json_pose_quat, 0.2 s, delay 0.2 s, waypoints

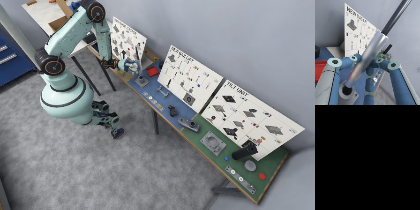R 403 -230 171, 53 -85 -1, -85 -53 0, 17, tips 0 -25 147, 5 11 141, -6 10 141. Base. Camera 8 -881 936, 31 38 -87, 72 -69 -4
{"arm": {"position": [0.403, -0.230, 0.171], "rotation": [0.343, 0.621, -0.345, 0.614], "gripper": 0.017, "thumb": [0.000, -0.025, 0.147], "index": [0.005, 0.011, 0.141], "middle": [-0.006, 0.010, 0.141]}, "base": [0.000, 0.000, 0.000]}

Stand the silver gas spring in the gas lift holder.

{"arm": {"position": [0.399, -0.226, 0.151], "rotation": [0.342, 0.621, -0.346, 0.614], "gripper": 0.002, "thumb": [0.000, 0.008, 0.129], "index": [-0.014, -0.008, 0.123], "middle": [0.014, -0.008, 0.123]}}
